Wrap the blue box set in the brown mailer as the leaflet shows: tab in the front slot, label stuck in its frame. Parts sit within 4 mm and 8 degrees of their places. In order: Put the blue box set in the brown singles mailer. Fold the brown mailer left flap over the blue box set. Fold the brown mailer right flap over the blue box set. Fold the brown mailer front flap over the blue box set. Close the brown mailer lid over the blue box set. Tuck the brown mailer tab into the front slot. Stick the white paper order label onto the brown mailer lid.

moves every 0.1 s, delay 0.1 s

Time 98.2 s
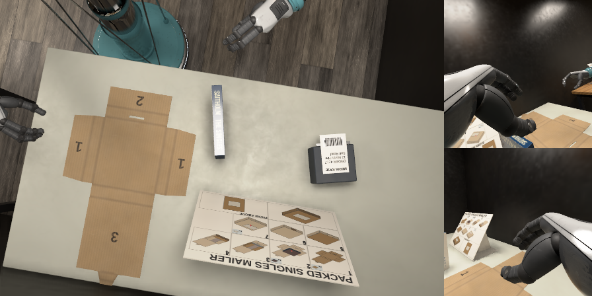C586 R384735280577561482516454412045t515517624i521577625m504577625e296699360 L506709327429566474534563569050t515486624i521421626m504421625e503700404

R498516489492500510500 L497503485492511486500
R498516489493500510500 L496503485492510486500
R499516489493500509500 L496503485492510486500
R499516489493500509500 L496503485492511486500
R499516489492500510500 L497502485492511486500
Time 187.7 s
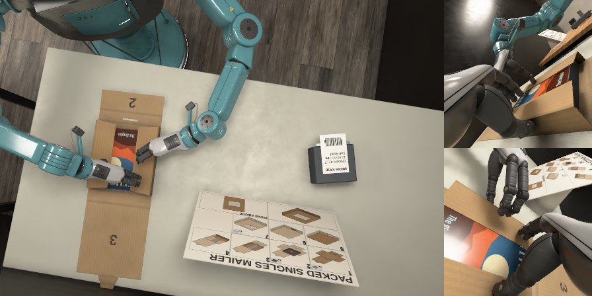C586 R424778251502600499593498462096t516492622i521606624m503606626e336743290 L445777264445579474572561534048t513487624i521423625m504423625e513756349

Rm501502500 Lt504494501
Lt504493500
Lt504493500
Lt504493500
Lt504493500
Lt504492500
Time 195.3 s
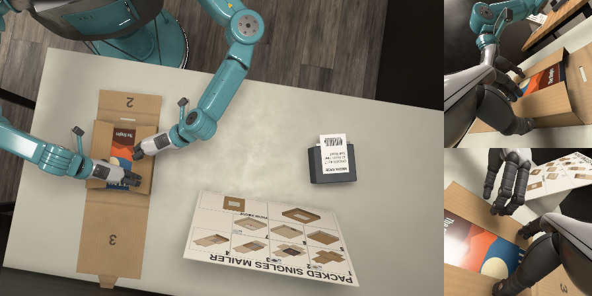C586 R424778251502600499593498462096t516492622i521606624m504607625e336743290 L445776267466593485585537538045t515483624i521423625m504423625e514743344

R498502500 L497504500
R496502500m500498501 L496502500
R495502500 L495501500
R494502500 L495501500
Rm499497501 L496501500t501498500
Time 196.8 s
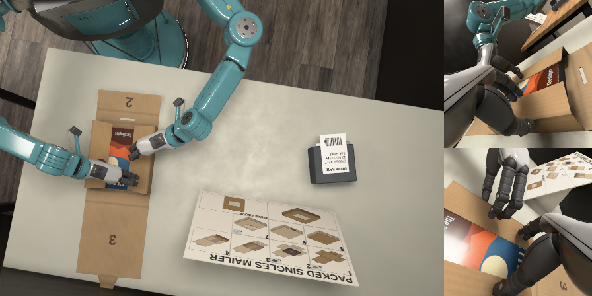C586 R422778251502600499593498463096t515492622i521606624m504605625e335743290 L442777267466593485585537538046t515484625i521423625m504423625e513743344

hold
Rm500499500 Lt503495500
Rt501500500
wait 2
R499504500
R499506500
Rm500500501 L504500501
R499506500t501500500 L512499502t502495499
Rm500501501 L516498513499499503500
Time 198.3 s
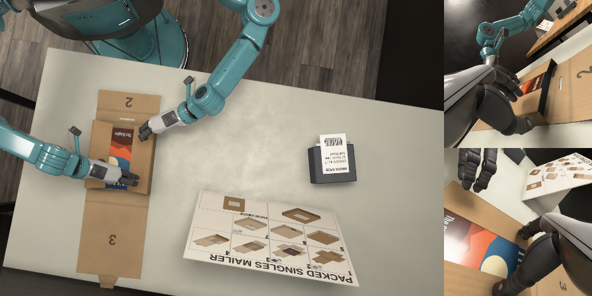C586 R422778251503600498593497463096t516493622i521606624m504606626e335744290 L449776284458588479578547541044t516482624i521423625m504423625e527746362

L490503528506487509500
Rt502500500 L490503523507487507500
Rm499501500 L490503521506489507500
L491502517505492506500
L492501513504493505500e502507508
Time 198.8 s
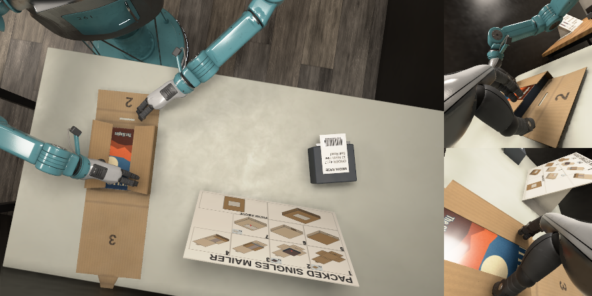C586 R422778251502600498593497463096t516493622i521606624m505606625e335744290 L444777299450583475559554561045t515483624i521423625m504423625e533739374

L492501512504493505500e501520511
L494501511503493504500
L493504513504491505500
R499506500 L492508515504489506500
L495512511503492504500
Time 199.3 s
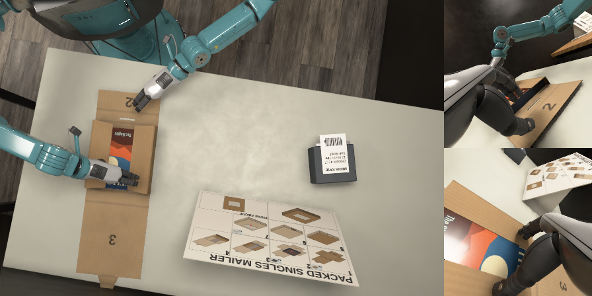C586 R422778251502600499593497463096t516493622i521606624m504606625e335744290 L439778307446580473543553573045t515483624i521423625m504423625e533753382

L498514504
L499511498
L500507495500500501500
L500504493
L500502492
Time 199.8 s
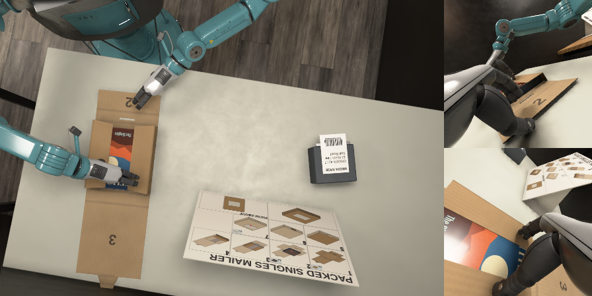C586 R422778251502600499593497463096t516493622i521606624m504607625e335744290 L438782308445579471537554576044t516482624i521423625m504423625e532757383

Lt499501501
hold
Rm499500501 L500503497t497499501
Lt496499500
Lt495498500
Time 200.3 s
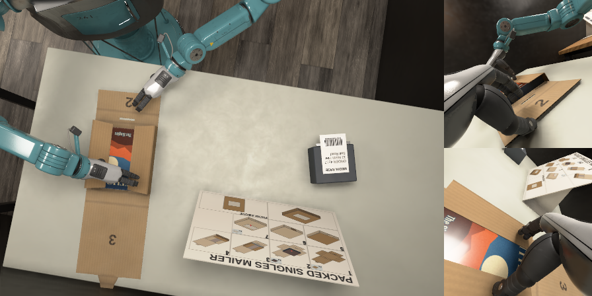C586 R422778251502600499593497463096t516493622i521606624m504607625e335744290 L438782307445579472537553576046t518484625i521423625m504423625e532757382

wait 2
Rm500499500 L500498498t494498500
L500492498
L500487497t495497499
L500485496t497496499
R499506500 L500485496
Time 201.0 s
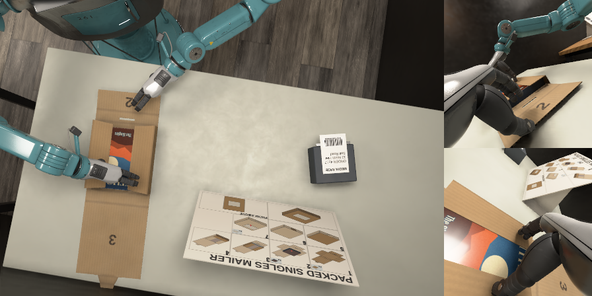C586 R422779251502600499593497463096t517492622i521606624m504607625e335744290 L438778307445579472537553576047t513485625i521423625m504423625e532755381

L500485494t499496499
L500482490
L499479487
L498480483t499496500
L498482479t500496500
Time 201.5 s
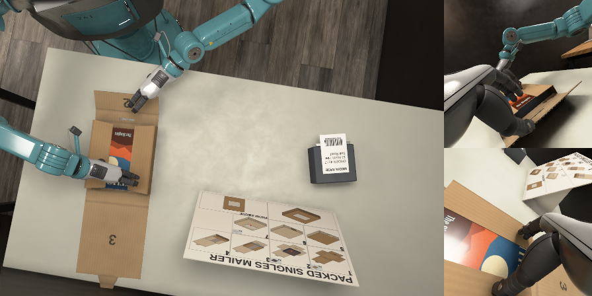C586 R422779251502600499593497463096t517492622i521606624m504607625e335744290 L438770304445579472537553576046t514484624i521423625m504423625e532751377

Rm500499501 L498484476
L498488474
Rt501500500 L497492472t499494499
L497496471
Rm500498501 L497501472500498500500
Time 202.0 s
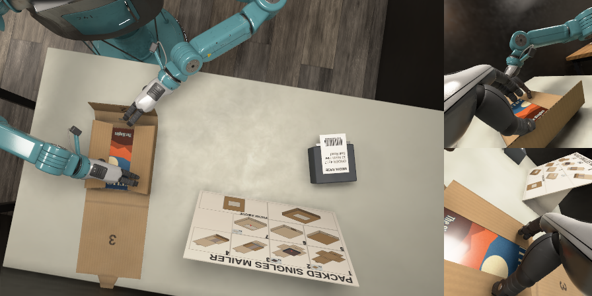C586 R422778251502600498593497463096t517492622i521606624m504607625e335744290 L437762290445579472538553576044t515483624i521423625m504423625e529745365

L498506474501497501500e490501484
L499511476503495502500t499498500
L500513480503494502500t499500501
L500510488502496501500t499501501
L500504495t499502501
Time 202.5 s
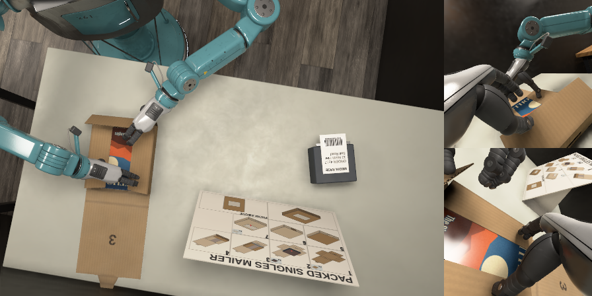C586 R422778251503600498593497463096t517492622i521606624m504607625e335744290 L436765279445579472532551580041t515479624i521423625m504423625e525747359

Rt500500501 Lt499502500
Lt499503500
Lt499503500
Lt499503500
hold
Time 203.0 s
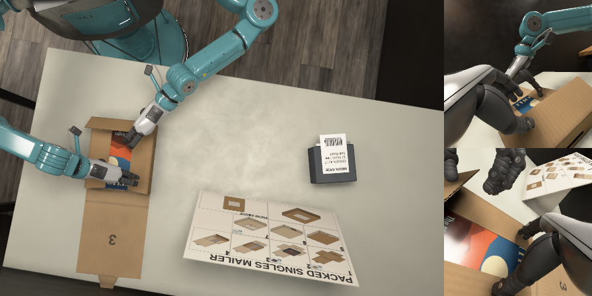C586 R422778251502600499593497463096t517492623i521606624m504606625e335744290 L436766278446579471531550581043t515482624i521423625m504423625e524748359

Rm499498501 Lt499502500
L503503498501497503500t499502500
L506506497503493506500
Rt500500499 L509510496505489508500
Rm500498500 L510511496505487509500
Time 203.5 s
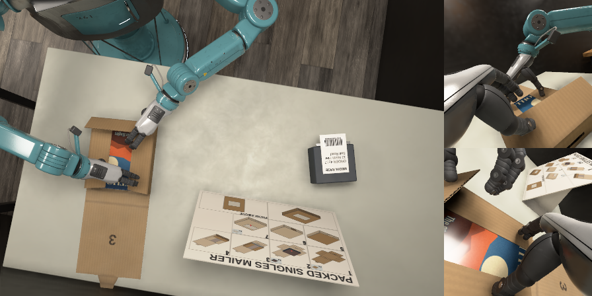C586 R422778251502600499593497463096t516492623i521606624m504606626e335744290 L437767278444577470525550583046t516484624i521423625m504423625e524751360

L510510496505487510500t498500500
L511509497506487510500
L511509497506486511500
L511510497506486511500t496500500
L511510497506487511500t495499500
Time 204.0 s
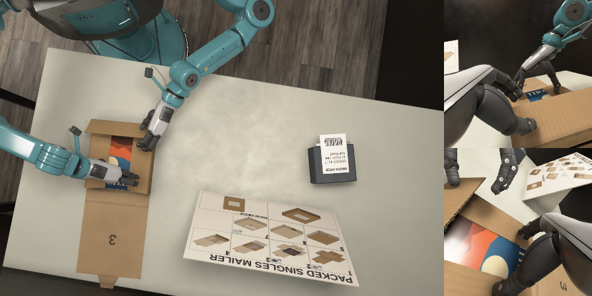C586 R422779251502600499593497463096t516492622i521606624m504607625e335744290 L443771277437569463492542591046t518484625i521423625m504423625e522765367

L511510497506487510500
L511510497506487511500t493498500
Rm500497501 L511511496506488511500e495515508
L510511496505489510500t492497499
L509511497505491508500t491497499
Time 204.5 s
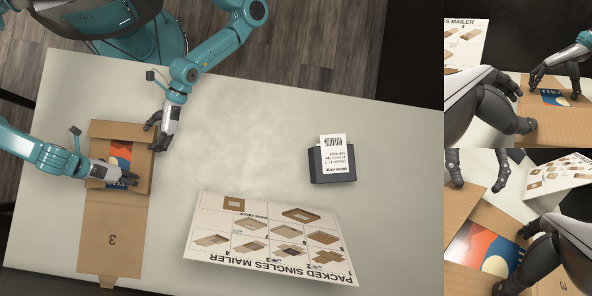C586 R422779251502600499593497463096t516492622i521606624m504607625e335744290 L448774276433560456465527590047t518485625i521423625m504423625e519773371

L506507498503494505500t491496499
Lt491497499
hold
hold
Rm501497502 L500503499t494499499
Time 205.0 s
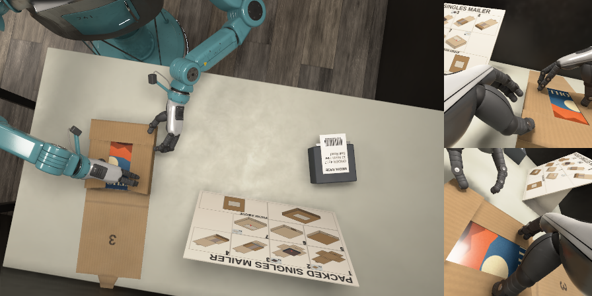C586 R422779251502600499593497463096t516492622i521606624m504607625e335744290 L449775275432557453457521588044t514482624i521423625m504423625e518775372

hold
Lt495500499
hold
Rm500496501
Lt495501500
hold
Rt499500500m500497500 L501504499
L500506499
R499503499 L500507499t495501500
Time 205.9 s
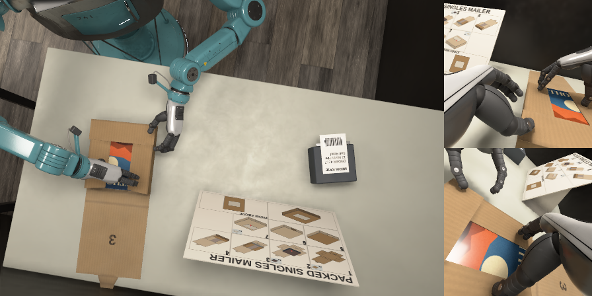C586 R422778251503600498593497463096t516492622i521606624m504606625e334744290 L450776275432557453457521588044t515482624i521423625m504423625e518775372

R499495497
R498490490501497501500 Lt494502500
R497491476501491501500t499499501
R496496464501487501500t499497501m500502500
R495499460500486501500t499496501 Lt493503500
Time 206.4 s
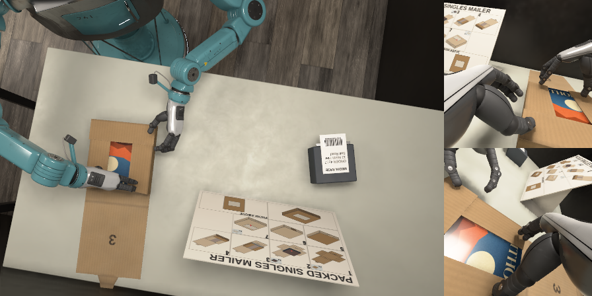C586 R421775244501600500596499470096t516491622i521606624m504604626e338742289 L450776275432557453457521588044t516482624i521423625m504423625e518775372

R496503466500487501500
R497511479499492501500t500499500 Lt492503500
R498517491499497501500
R499513499
R501506504
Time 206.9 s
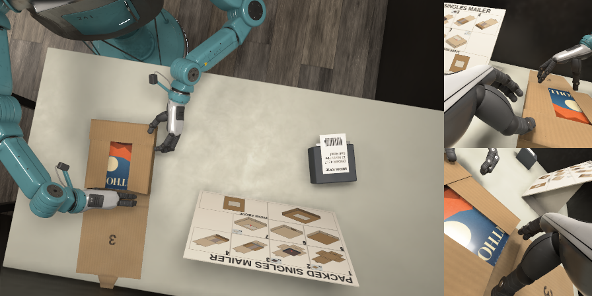C586 R420780233500600500599500485096t515488623i521606624m504606626e352740288 L450776275432557453457521588044t516482624i521423625m504423625e518775372

R501502506 Lt491504500
R500501506
hold
hold
R501501501 Lt491504500
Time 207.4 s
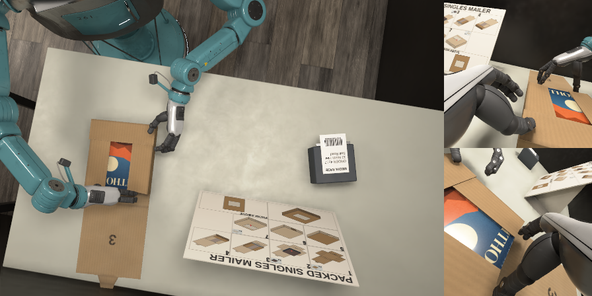C586 R420780235500600500599500485096t514488623i521606624m504606626e349741289 L450776275432557453457521588044t516483624i521423625m504423625e518775372

R501501503t502500500 Lt490504500
R501501506t503499500 L499506503
R501501509t504499500 L499506507
R502501511t505500500i502501500 L500506509
R502501512t505500501i503501500 L500506509t490506499
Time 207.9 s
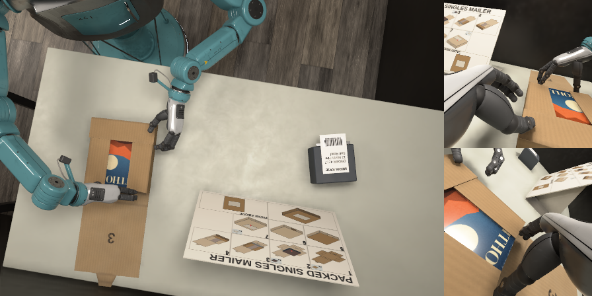C586 R420780238500600499599500485096t513487623i519605624m504606626e346743289 L450776277432557453457521588043t516481625i521423625m504423625e519775374

R502501511t505500500e491500500 L500506509
R503501511t506501500i504502499 L500506509t490507499
R503500512 L500506509
R503501512i504502499 L500506510t489508500
R502501512t505502502i504504499 L500506510
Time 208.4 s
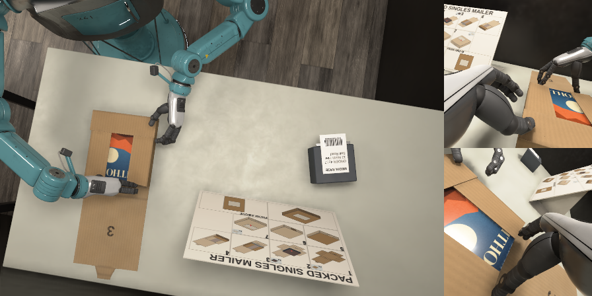C586 R420780242500600499599500485096t515487622i520603625m504606626e343743289 L450776282432557453457521588044t516482624i521423625m504423625e520775377

R503501512 L500506509
R503500511t504502501i504505498 L500507509t490508499
R503500511i504504499 L499507509
Ri504504499 L499507506t489508499
R502501505
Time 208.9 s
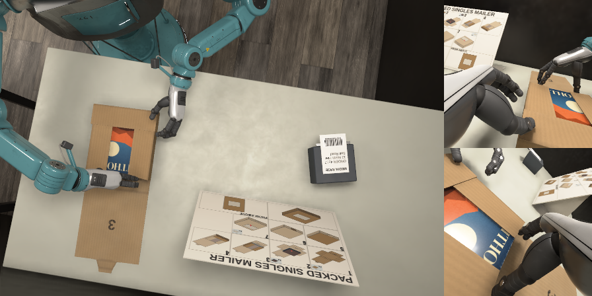C586 R421780247500600499599500485096t516488623i521606624m504606626e340744289 L451776287432557453457521588044t515482624i521423625m504423625e522775381

hold
Rt505500501i503503499 Lt489509499
hold
R502500502t504500500
R501499494
R499496484
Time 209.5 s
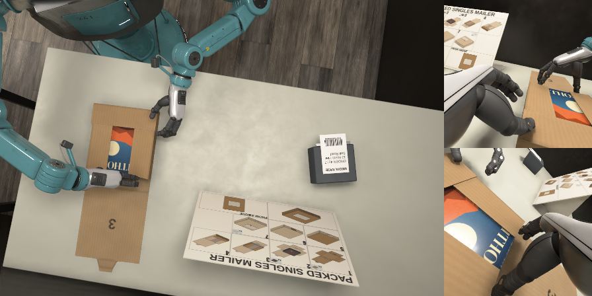C586 R420780247500600500599500485096t516488623i522607624m504606626e340744289 L451776287432557453457521588044t515483624i521423625m504423625e522775382

R494489470500500499500t501500500 L499506500
R488483460499502499500t497499500i498498501
R485484462498507498500t496499500i497497501
R485489467496513496500 Lt489509500
R486495474494517495500
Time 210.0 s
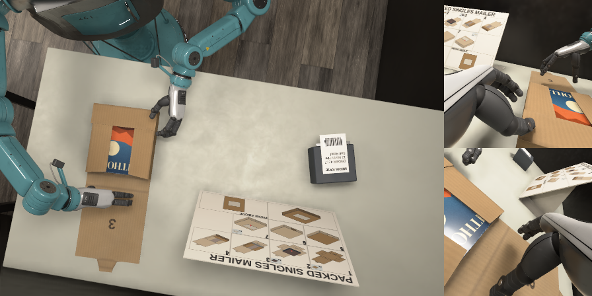C586 R417775232502600499598498481096t516487623i523607624m504606626e347739288 L451776287432557453457521588045t515483624i521423625m504423625e521775381

R487500479493518495500
R488502483494517495500e476504503 Lt488510499
R489502484494517495500
R489501484494517494500
R489502484494517494500
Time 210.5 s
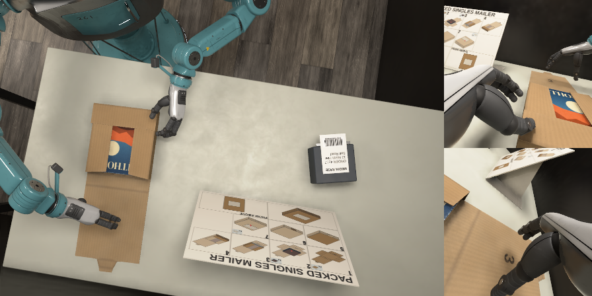C586 R410773220509599487587486452096t515487623i521606624m504606626e338740289 L451776286432557453457521588045t515483624i521423625m504423625e521775382

R489502483494518495500 Lt489510499
R490502483494518495500
R490502484495517494500
R489502484495517494500
R489502484494517495500
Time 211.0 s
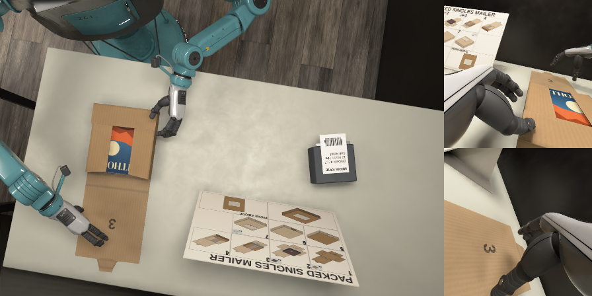C586 R405774211512596474566472430096t515487623i521606624m504606626e331743290 L451776286432557453457521588045t515483624i521423625m504423625e521775381

R490502484494517495500 Lt490510499
R490501483494517494500
R491501484494517494500
R490501484494518495500
R490502484494517495500
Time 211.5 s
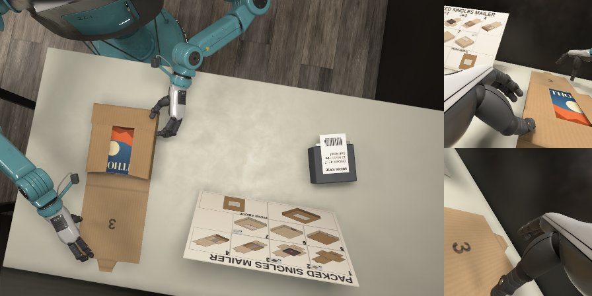C586 R399774202512591460538459417096t515487623i521606624m504606626e331748291 L451776286432557453457521588045t515483624i521423625m504423625e521775381

R491502485494516495500
R493502487495513496500
R496501492497508498500e506500499
Re502498499 Lt490510499
hold
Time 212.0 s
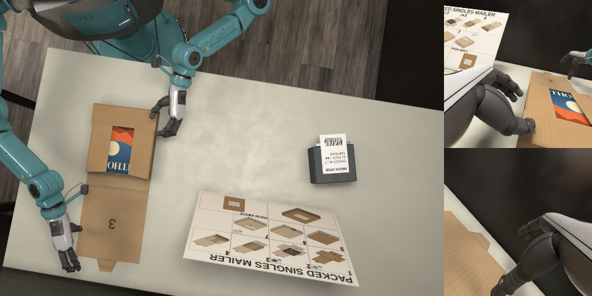C586 R395775195508586450513450415096t515487623i521606624m504606626e336751291 L451776286432557453457521588045t515483624i521423625m504423625e521775381

hold
Lt491510500
Rt514509503i500506498m500503499
Rt545536498i502514494m500512497
Rt558566481i504527483m500531490 Lt491509500
Rt540585461i505531476m500540481
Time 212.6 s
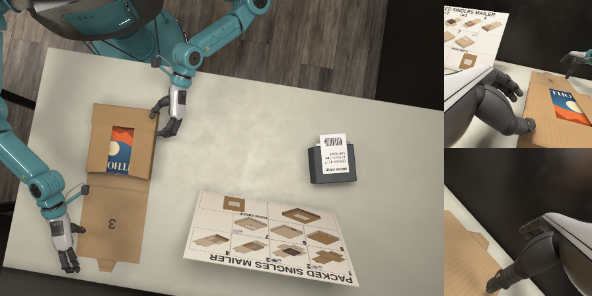C586 R395775195507586450513450415091t548508624i522615620m504615624e336751291 L451776286432557453457521588045t516483624i521423625m504423625e521775382

Rt501581454i504525479m500527484
Rt481552469i502512488m500515487
Rt481522488i500504495m500507493
Rt490506498i499494505m500502498
Rt498500501i498473514m500483512 Lt491510499
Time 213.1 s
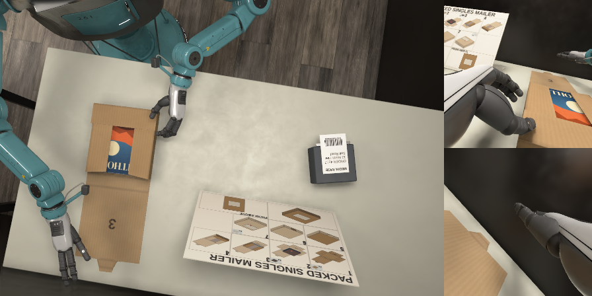C586 R395775195507586450513450415032t562600576i527642599m504652604e336751291 L451776287432557453457521588045t516483625i521423625m504423625e522775382

Rt503497502i497452511m501455517
Rt505495503i498451500m501444508
Rt504496503i499470494m500456497
hold
Ri500495497m500492496
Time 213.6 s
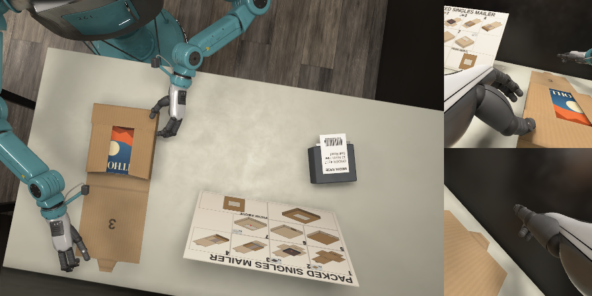C586 R395775195507586450513450415000t564597579i523585608m505594616e336751291 L451776286432557453457521588045t516483624i521423625m504423625e521775382

Rm500496497
R500502499i499492496m500490494 Lt491509499
R499509495i499493495m500492494
R498519489t499500500i500494496m500493495
R498526485t498501499i500495497m500494497
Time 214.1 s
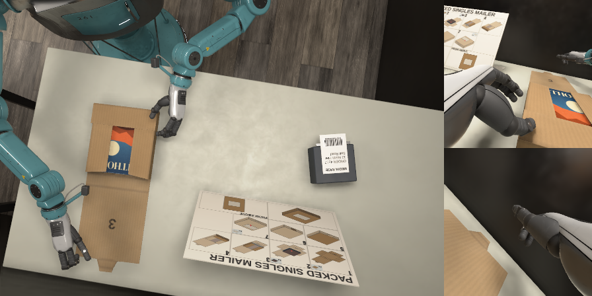C586 R395776194507586450513450415000t564596580i523575602m505579608e337751291 L451776287432557453457521588045t516483624i521423625m504423625e521775382

R498528485t501500500i500498500m500498500 Lt492508500
R498526488t501499500
R498524491i500501501
R499520496
R500517500
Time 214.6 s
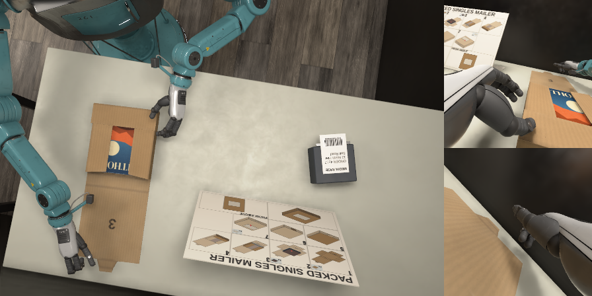C586 R394791188507587450513450414000t564596580i523572601m505575606e345756292 L451776287432557453457521588045t516483624i521423625m504423625e521775382

R500511502
R501506504
R501503506
R501502506 Lt491507501
R500502504
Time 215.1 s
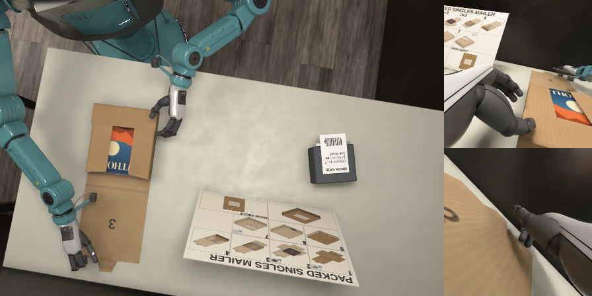C586 R394794189507586450513449415000t564595580i523572601m505576607e344758293 L451776287432557453457521588045t516483624i521423625m504423625e521775382

R500501502m500498500
R500496500
R500489499m501497500
R501478501e493488496 Lt491508499
R501469504
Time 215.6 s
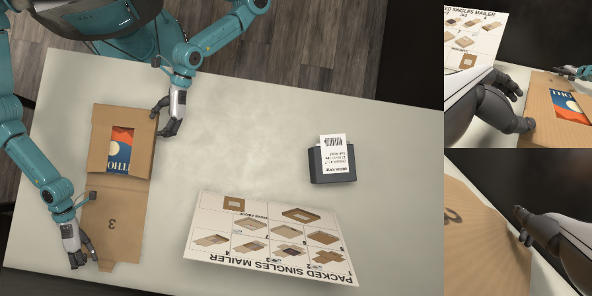C586 R394792190507586450513450414000t564595580i523572601m505576607e343758293 L451776287432557453457521588044t516483625i521423625m504423625e522775382

R501460508
R502454511m500497499
R503452517m500496498
R503457520
R502484509m500495497 Lt491508499
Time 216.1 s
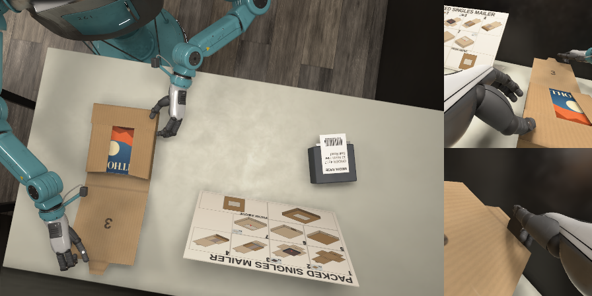C586 R395769196507586450513449415000t564595580i523572601m505577608e334749291 L451776287432557453457521588045t516483624i521423625m504423625e522775382

R500516494e504502500
R499537485e510509500
R499542485m500495497 Lt491508500
R499537484
R499528482500500500500m500495498
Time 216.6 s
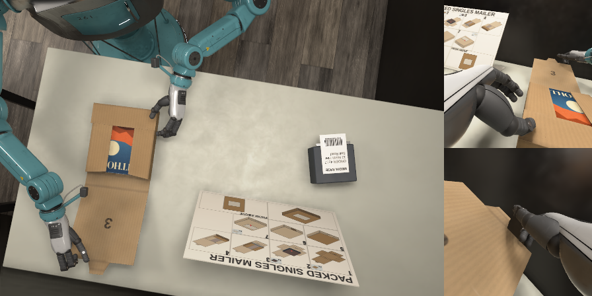C586 R394777193507587450513450414000t564595580i523572601m505576607e337751291 L451776287432557453457521588045t516483624i521423625m504423625e522775382

R498523483
R497523485m500502501
R498524491m500503502
R500525497
R500517500
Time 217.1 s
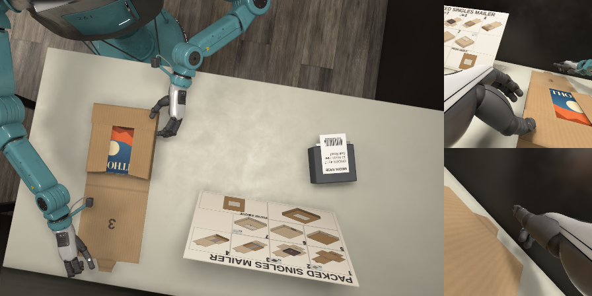C586 R394790186507587451513450414000t564595580i523572601m505573606e347754291 L451776287432557453457521588045t516483624i521423625m504423625e521775382

R500507500m500501500 Lt491507500
hold
R500501500
hold
R500502503
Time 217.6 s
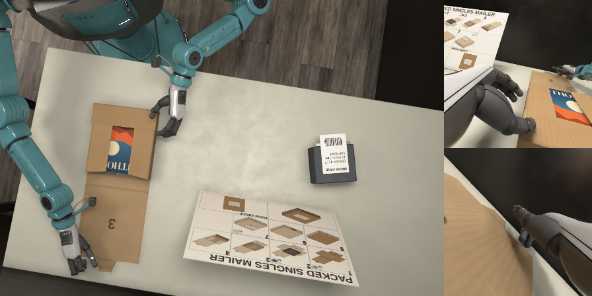C586 R394794186507586450513450414000t564595580i523572601m505575607e349756292 L451776287432557453457521588045t516483624i521423625m504423625e522775382

R500503507
R500502508
R500502507
R501502506m500499500
R501502507i500497499
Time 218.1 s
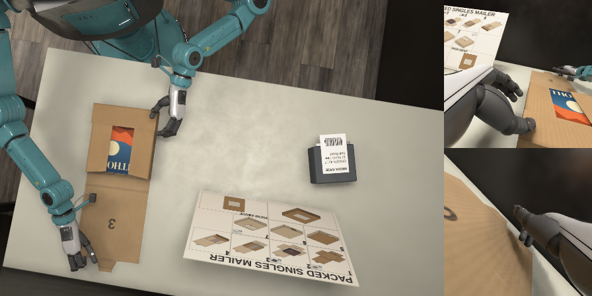C586 R393794189507586450512450414000t564595580i523576603m505576607e344758293 L451776287432557453457521588045t516483624i521423625m504423625e522775382

R502502505500500500500i500495498m500498500
Ri500494497
Ri500493496
Ri501492496m500498500
Ri501492495
Ri501491495m500497500
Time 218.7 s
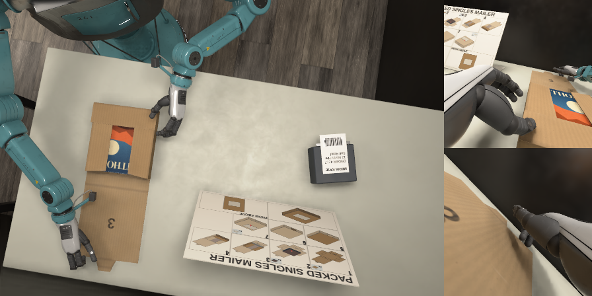C586 R393794190507586450512450414000t564595580i523576603m505576607e343758293 L451776287432557454457521588046t516484625i521423625m504423625e522775382

Ri500491495 Lt491506499
Ri500491495 L498506499t491505499
R504499502i500491494
R504493501m500498501 Lt491503499
R504486501500499500500
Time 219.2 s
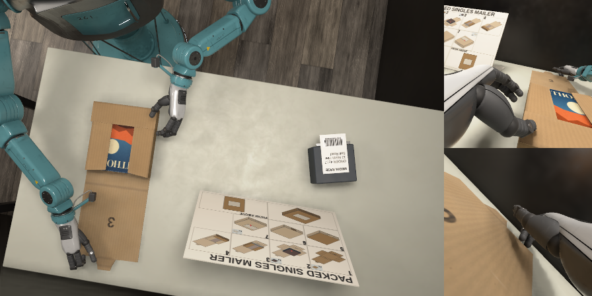C586 R393793190507587451511450414000t564595580i523573601m505573607e343758293 L451776287432557454458521588048t516486624i521423625m504423625e522774382

R504479503i500492495m500501500e494490497 Lt491501500
R504483503i500493496e493491498
R504492503 Lt492500500
R504499502m500501500
Ri500493497 Lt492500500
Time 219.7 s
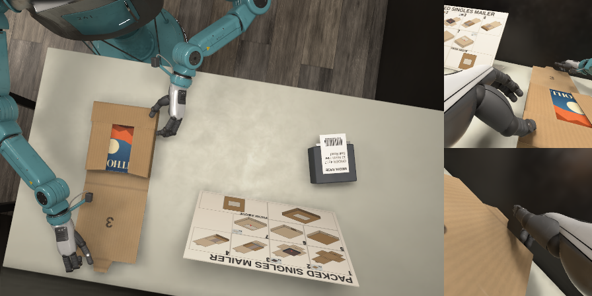C586 R393787190507587451511450414000t564595580i523572600m505574607e342755292 L451776287432557454458521588047t515485624i521423625m504423625e522774382

hold
R504492504 Lt492499500
R504479508i500494497
R505464512 Lt492499499
R506454516
R506460517i501494497 Lt492499499
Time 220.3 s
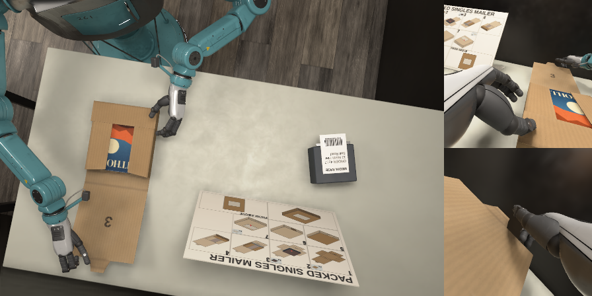C586 R393778192507587451511450414000t564595580i522572601m505575607e338752291 L451776287432557454458521588046t516484625i521423625m504423625e522775382

R505476514i501497499
R500501500i500504502
R499527487500500500500i499506503e508506500
R498541482e514510500
R497540482i500502501e516511501 Lt492499500
